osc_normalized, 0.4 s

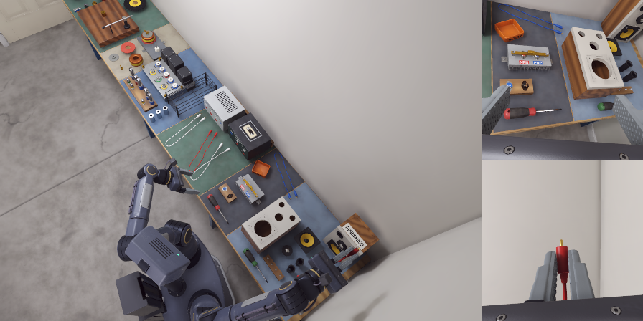R 542 -214 800, 99 17 -3, 17 -99 0, 12. L 208 358 388, 76 -24 -61, -5 -95 31, 110. Base. Camera 129 -235 1779, 21 40 -89, 92 -40 4

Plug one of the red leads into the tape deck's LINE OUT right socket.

[0.000, 0.000, 0.000, 0.000, 0.000, 0.000, 1.00, 0.000, 0.000, 0.000, 0.000, 0.000, 0.000, -1.00, 0.000, 0.000, 0.000]
